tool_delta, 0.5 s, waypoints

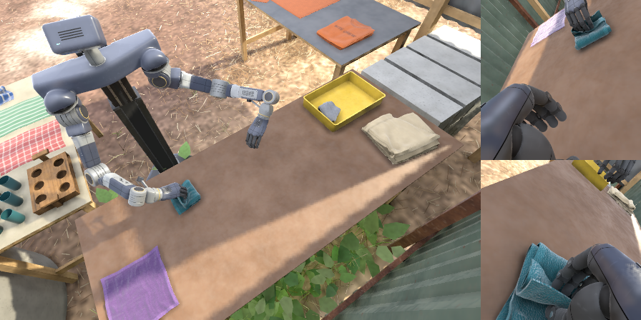R -413 1124 526, 13 99 8, 84 -15 53, 19, tips 15 29 125, 21 63 125, 4 63 125, -13 63 121, -28 65 109. L -26 1026 766, -8 99 -11, 57 14 81, 47, tips 15 -16 124, 21 -78 125, 4 -78 126, -13 -79 121, -28 -81 109. Base. Camera 1959, -8 84 54, 100 9 0

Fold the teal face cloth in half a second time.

R500477497516500499503t500498500i500503500m500503500r500503500l500503500 L500500500500500500499t501500500i500500500m500500500r500501500l500500500 B500500500
